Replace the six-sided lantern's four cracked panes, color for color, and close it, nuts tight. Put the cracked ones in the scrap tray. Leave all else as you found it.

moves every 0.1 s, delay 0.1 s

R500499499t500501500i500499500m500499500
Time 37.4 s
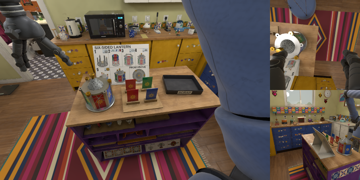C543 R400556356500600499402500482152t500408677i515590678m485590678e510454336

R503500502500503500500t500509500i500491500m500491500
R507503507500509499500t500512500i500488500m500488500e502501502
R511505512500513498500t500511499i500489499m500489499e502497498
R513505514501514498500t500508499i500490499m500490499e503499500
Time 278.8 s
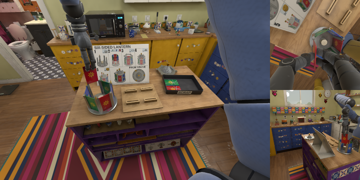C543 R435575380499599489560492420000t500490676i515508678m485509678e540465354

R499500499501500498500
R496501496503500496500
R494503495504500495500
R495503495503500496500
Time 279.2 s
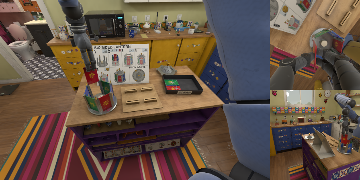C543 R434576380502600491560492420000t500490676i515508678m485509678e535463352

R497502496
R499500498
hold
hold
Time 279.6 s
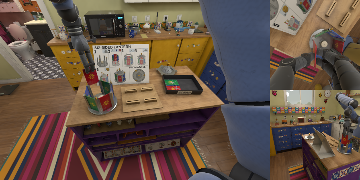C543 R434577380505600493559492420000t500490676i515508678m485509678e533463352

R498508498
R498518499e495509506
R499527499
R500530498
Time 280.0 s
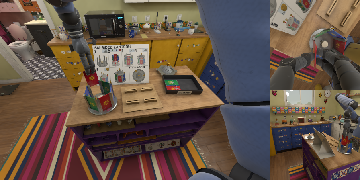C543 R433583380505600493559491420000t500490676i515508678m485509678e532466354

R500533499
R499532499
R499528498
R499523498
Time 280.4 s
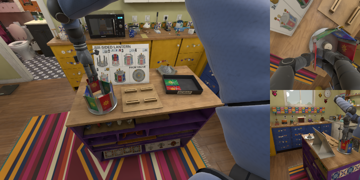C543 R433598379505600493559491420000t500490676i515508678m485509678e531475360

R500516498
R500510499
R499504499
hold
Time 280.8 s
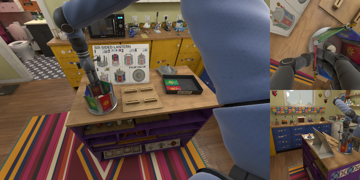C543 R433605379505600493559491420000t500490676i515508678m485509678e531478362

hold
Rt500522489i500481491m500482492
R500498499t500508497i500493498m500494498
R500496499t500499500i500501500m500501500
R499494498t500498500i500502500m500502500
